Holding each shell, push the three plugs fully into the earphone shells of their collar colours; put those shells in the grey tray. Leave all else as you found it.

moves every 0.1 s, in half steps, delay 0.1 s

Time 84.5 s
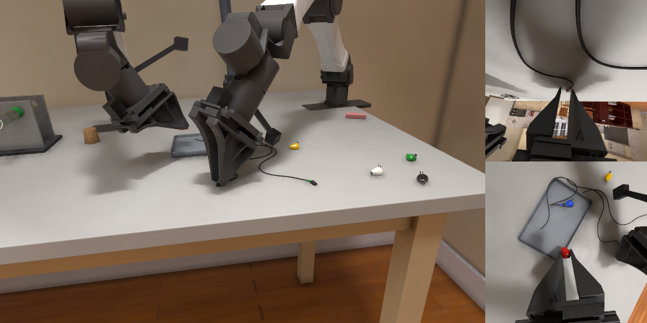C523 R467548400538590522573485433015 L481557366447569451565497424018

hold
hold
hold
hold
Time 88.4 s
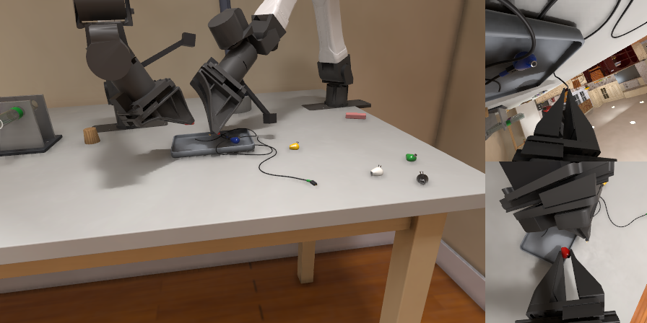C523 R471545404540590517566485427015 L478542403451539422549439438006

R525486529497516500500 L521462586462494494500
R518492522 L516474567469494495500
R512496514497504500500 L506484544477494495500
R507500507 L492484520486496498500
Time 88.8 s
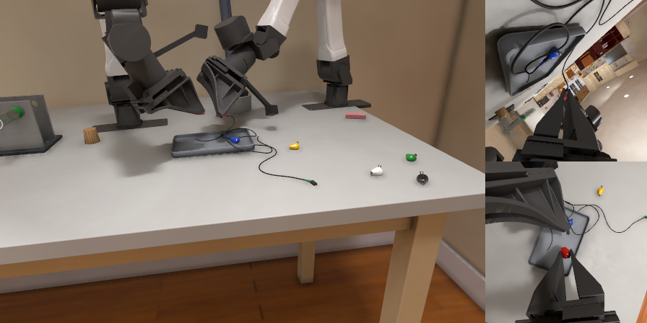C523 R475543409541590515561485422015 L480539417456526414547425453006

R503500503497502500500 L485486502
L487496496
L490498496
hold
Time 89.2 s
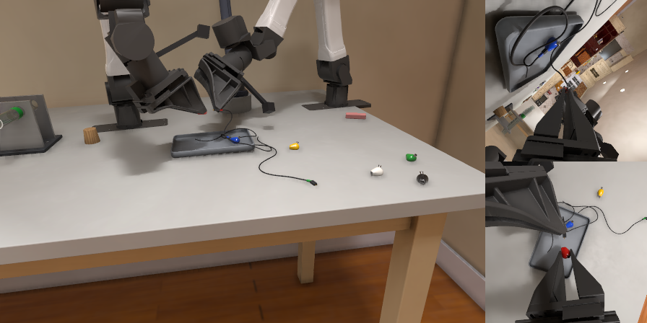C523 R476543409541590514561485422015 L479537417456523413548424456006

hold
R506496503497504503500 L493500502500502497500
R512494505499506504500 L490502505500506497500
R513492507499506504500
R509494503497504503500 L492500503500506497500
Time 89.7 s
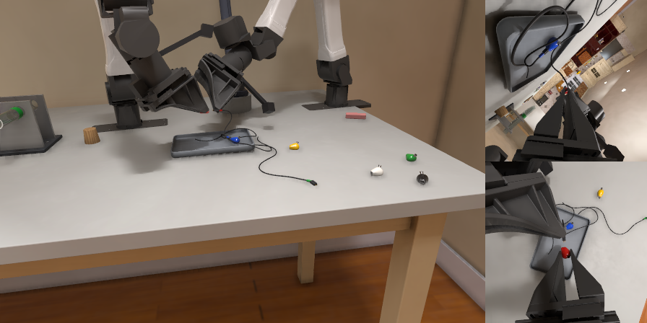C523 R477543410540591514559487420015 L478537417455523414547424455006

R504494501
hold
R501494499
L496500502
hold
R504496498497502500500 L496500502500502500500
R506498500500502500500 L496498502
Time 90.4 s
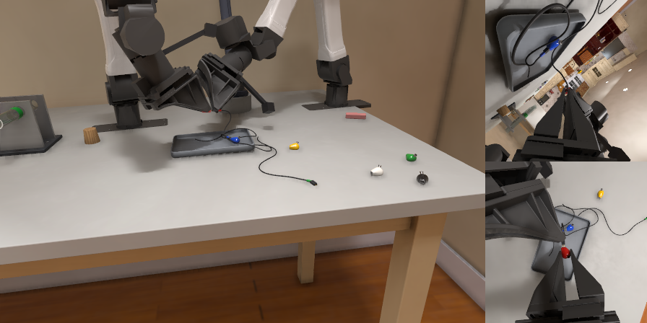C523 R478543411539591514559487420015 L478537417454524414546424454006

R506498500
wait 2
R509494505501500496500 L487488502499504504500
R516490512505498491500 L476476499496508510500
R523484519509496487500 L465462500495510517500
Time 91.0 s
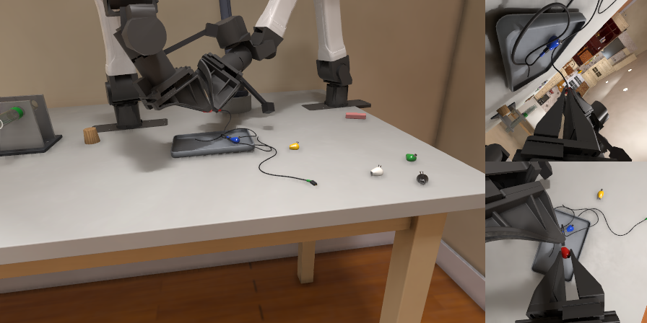C523 R478543411540591514558487420015 L478537417454523414546424454006

R529482527512494484500 L452450502494514524500
R531480531514494483500 L446442502492516526500
R534478534515492481500 L442434503491518530500
R534478534 L441434502
R534478534 L439434504493520531500
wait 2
R536472558525490479500 L430412495487514534500
R537468578535488478500 L423394491483512539500
R538468579535486478500 L428396493479512549500
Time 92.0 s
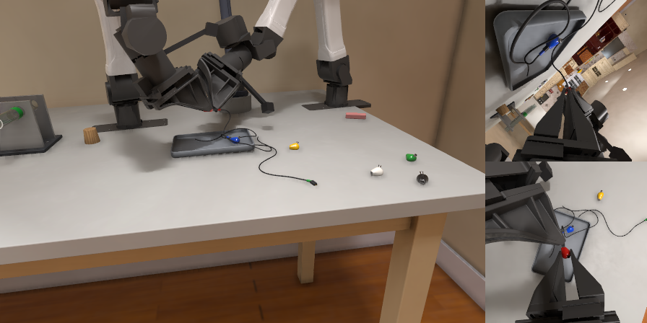C523 R479542412540590516559488420015 L477536417455522414547423456006

R537468578 L435400497477518557500
L439392495481528562500
L439380492488534557500
L432370491492534547500
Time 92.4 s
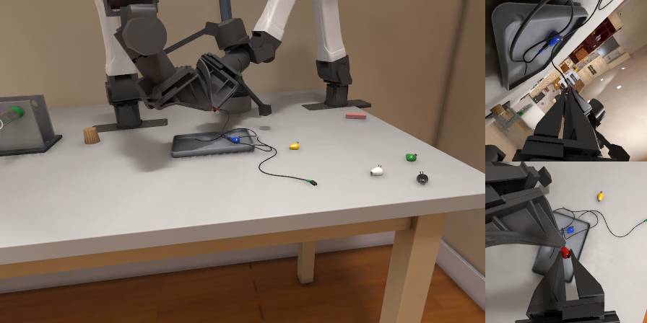C523 R479542412540590516559488420015 L477535416453517413552426458006

R540468578533486476500 L423362491493528540500
R548462572530486471500 L405360505485524549500
R558456567530486465500 L390358518475526562500
R558456567530486465500 L390350518470530568500
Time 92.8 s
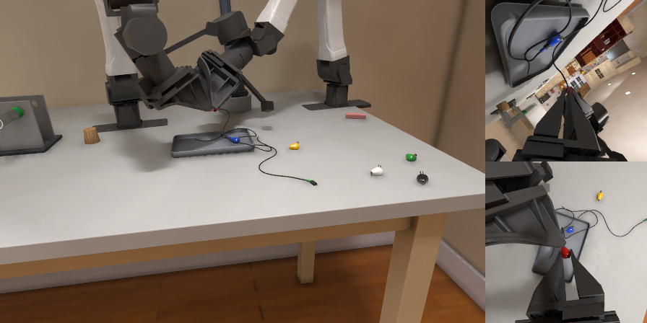C523 R479542412541590516558488420015 L476535416452524416548427452006

R553458566529486466500 L394348516473538565500
R541466552523488475500 L410376514479534552500
R532476538515492481500 L428410512484526540500
R531476534515492481500 L438428511487522534500
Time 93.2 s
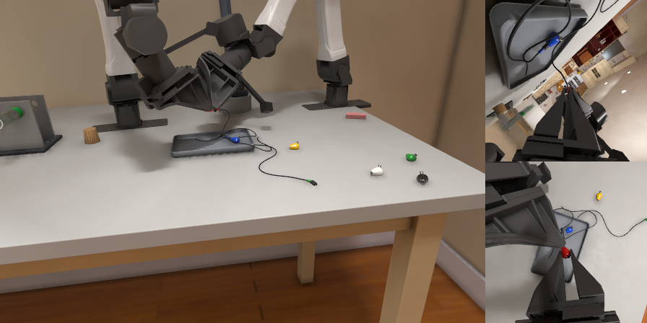C523 R479542411540590514558487419015 L477536416454524414549426454006

L444438508488520530500
R531476537515492481500 L445440506490520529500
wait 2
R519486521508496488500 L468464503493512516500
R509494505501498496500 L490486499497504506500
R501500496499500501500 L506504500500498497500
R494502489496502504500 L513516501501496490500
R492502488495502506500 L518516498501496487500
hold
L516516501
hold
R495502490 L514514500501496490500
R498500493497500503500 L507508498500498494500
R501498496499500501500 L503500497500500497512
R503498497 L499498499
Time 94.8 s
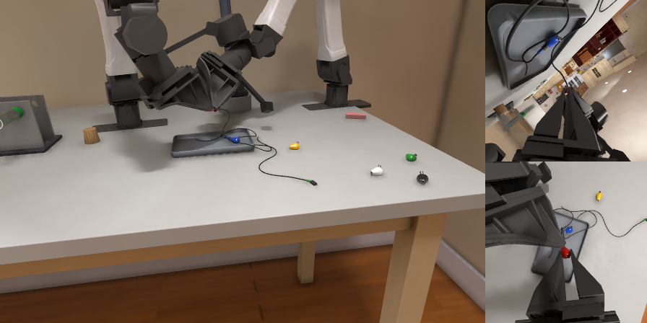C523 R479542411540590514558487419015 L478536416454524414548426454006

R501498496
L499498499500500500500
L500494500
L506494508
L515492516500498500500
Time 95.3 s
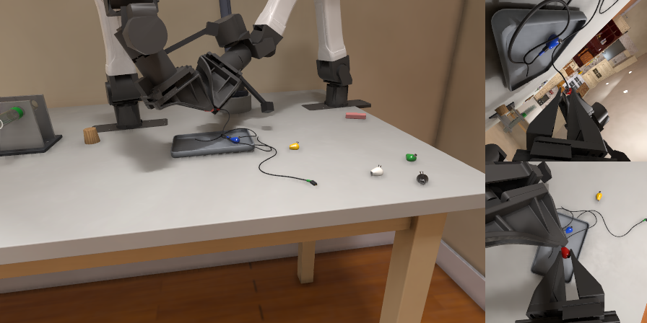C523 R479542411540590514558487420015 L478537416454525415547425453018

L521486530
L516476542
L510470548
R500498497500502500500 L507466545501500501500
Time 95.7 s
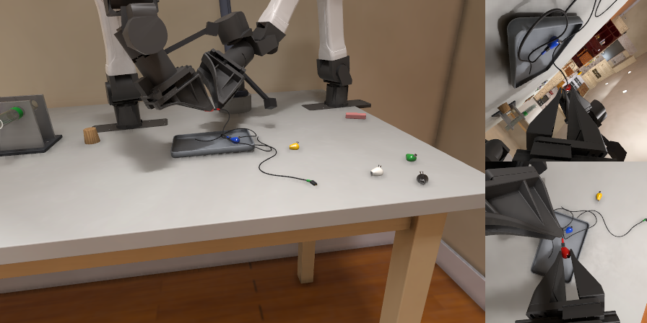C523 R479542411540590514558487420015 L480534422455525414547425453018

R497498497503502500500 L508466529503498503500
R494498497506502500500 L513468509504494504500
R493506502510506498500 L519478482509492503500
R494516503513512498500 L524484460513490504500
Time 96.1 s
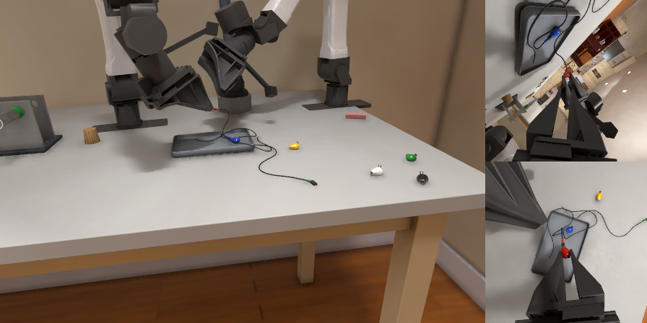C523 R478542411540590515557488419015 L482530426456527414548427452018

R495524512517514499500 L539498435519486504500
R495532517520514499500 L551512425521482504500
R496536519520514499500 L558520426523482505500
R496540519518514498500 L558524429524482503500
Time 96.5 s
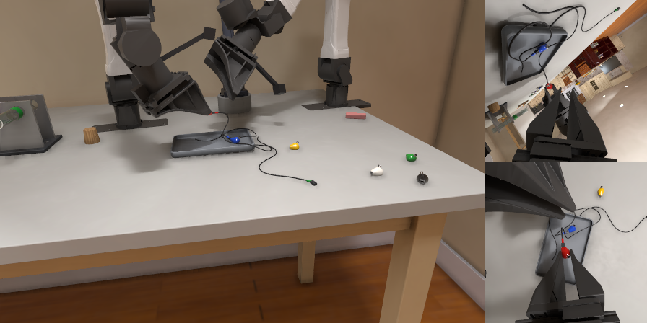C523 R477546412542588520550495414015 L491532414464538414554433448018

R498542517517512497500 L561530434524482503500
R498544517515512498500 L560532441523484502500
R499540513 L554530457520486502500
R499534510507506498500 L541522467516488504500
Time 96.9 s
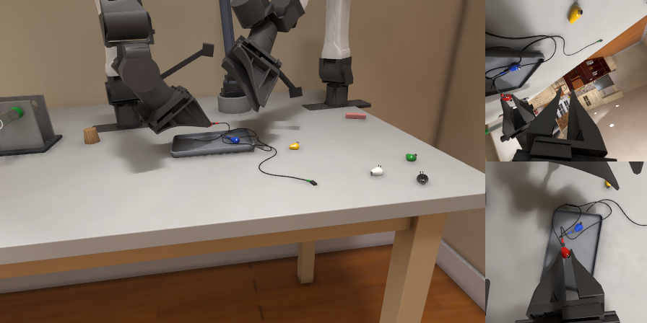C523 R477554416544586525544503410015 L503536402472549417561442446018

R500524506 L527516476511492502500
R500518503506504500500 L515510484507494501500
L507506490
hold
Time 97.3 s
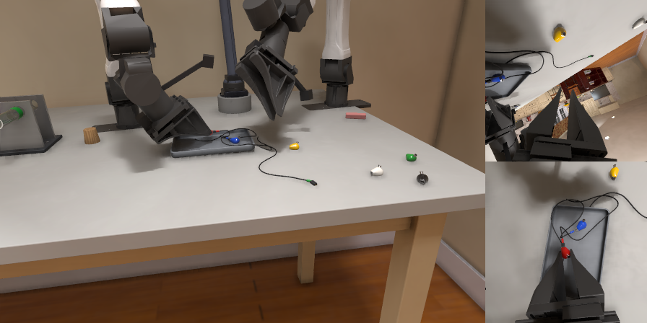C523 R477557416545586525543504410015 L508539399476553418565446446018

hold
hold
R501516501 L500504497504500501500
R501526501
R499528501503504500500
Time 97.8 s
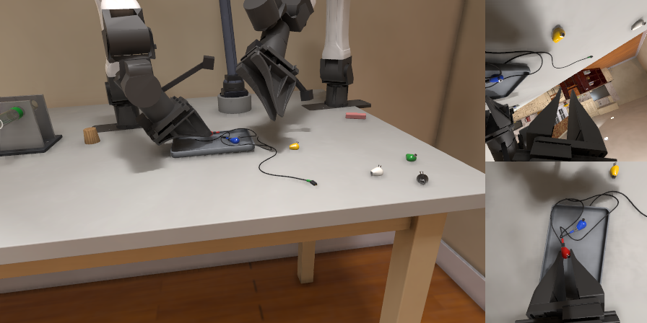C523 R477559416545586525543504410015 L508539398476553419565446446018

R497520503503504500511
R499514504
hold
hold
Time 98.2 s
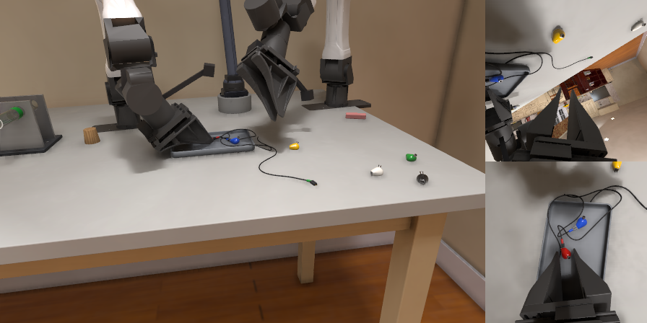C523 R477561416545586525542504409026 L508539398476553419565446446018

R497510503
hold
hold
R497488494499500501500 L514496494504496504500
R495464485493496502500 L532488489507494507500
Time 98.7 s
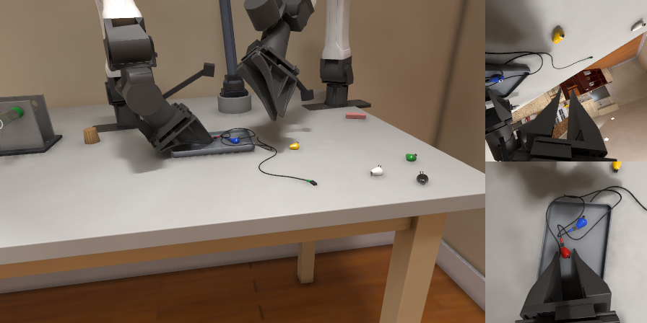C523 R477560416545586525542504409026 L509539398476554419565447446018

R498448476483488501500 L555486485513488509500
R504444466475480501492 L570484483517486514512
R509458461472476504500 L583484479519482515500
R513474460470474505500 L591486476522480515500
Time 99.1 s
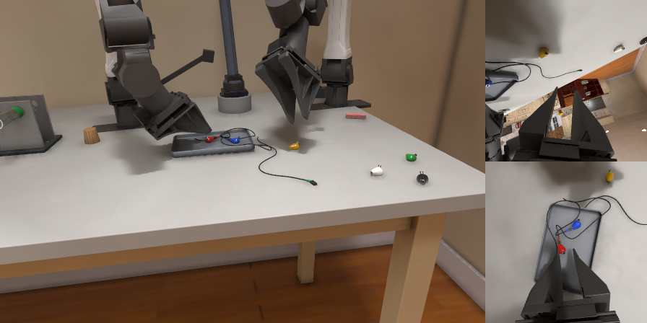C523 R477553411541589520552495415018 L523540395481563424573457446030

R519484463468472505500 L594500476526478513500
R524490462468472505500 L597512475529478513500
R526494464469472507500 L600520478530478512500
R527496462469472507500 L603524481531480510500
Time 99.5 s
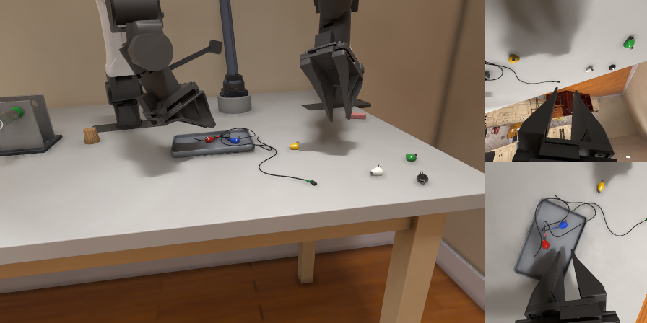C523 R481550405536593508566480428018 L542541391485573434583473452030

R528496464468472508500 L600528484531480510500
R530496462468472508500 L598530480529478510500
R530496465469472507500 L591536481526480510500
R530498465470476505500 L580540482524482509500
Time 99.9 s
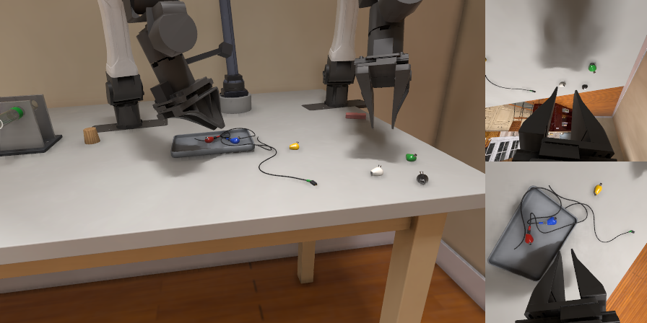C523 R486549399531595496579471445018 L561547387488583446591487460030

R527498471476480505500 L562542481517488508500
R523500475479484505500 L542538479512492505500
R516500480486488503500 L522536491507496504500
R512500484490492502500 L509534503509498503500
